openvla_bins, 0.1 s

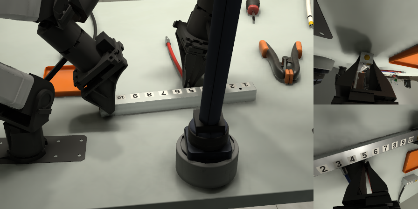R 63 -41 1026, -32 80 50, -93 -17 -32, 10. L -92 -1 978, 62 57 54, -17 -57 80, 30. Camera 578, -1 -82 -58

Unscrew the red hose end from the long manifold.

129 128 128 124 115 148 0 128 128 128 128 128 128 68
